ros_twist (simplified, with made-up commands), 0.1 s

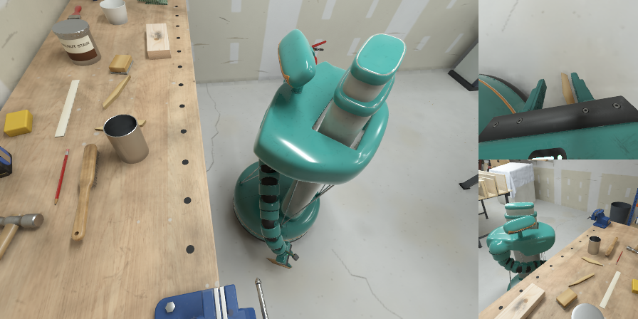R -250 292 113, -54 -15 -83, -22 97 -4, 50. Camera -118 726 1406, 30 -51 -80, -82 -56 6

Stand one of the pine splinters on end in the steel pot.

twist: {linear: {x: -0.002, y: -0.002, z: -0.060}, angular: {x: 0.00, y: 0.00, z: 0.00}}
gripper: {position: 0.050}
